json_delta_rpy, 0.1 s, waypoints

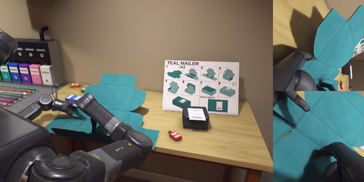R 505 133 17, 0 -1 -100, 96 28 0, 96, tips 17 -13 123, 21 101 126, 2 106 124, -13 107 121, -28 104 102. L 565 268 72, 17 -98 7, -80 -10 59, 86, tips 15 2 125, 20 -101 124, 4 -97 125, -12 -97 121, -28 -97 106. Base. Camera -129 -514 608, 76 51 -40, 55 -84 -2

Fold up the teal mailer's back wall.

{"right": {"position": {"x": -1.3, "y": 0.4, "z": -6.3}, "rotation": {"roll": -0.7, "pitch": 2.5, "yaw": 0.1}, "thumb": {"thumb_x": -1.1, "thumb_y": 0.9, "thumb_z": 0.4}, "index": {"index_x": 0.0, "index_y": 5.0, "index_z": -2.0}, "middle": {"middle_x": 3.6, "middle_y": 1.0, "middle_z": 1.1}, "ring": {"ring_x": 0.1, "ring_y": 0.0, "ring_z": 0.0}, "little": {"little_x": -0.3, "little_y": -1.5, "little_z": 0.9}}, "left": {"position": {"x": -13.5, "y": -10.0, "z": -9.3}, "rotation": {"roll": 7.8, "pitch": -13.3, "yaw": -1.2}, "grip": 0.84, "thumb": {"thumb_x": 0.1, "thumb_y": 0.3, "thumb_z": 0.0}, "index": {"index_x": 1.4, "index_y": 9.7, "index_z": 2.3}, "middle": {"middle_x": 0.2, "middle_y": 1.3, "middle_z": 0.2}, "ring": {"ring_x": 0.0, "ring_y": 0.2, "ring_z": 0.0}}, "base": {"forward": 0.5, "left": 0.1, "turn_left": 0.0}}
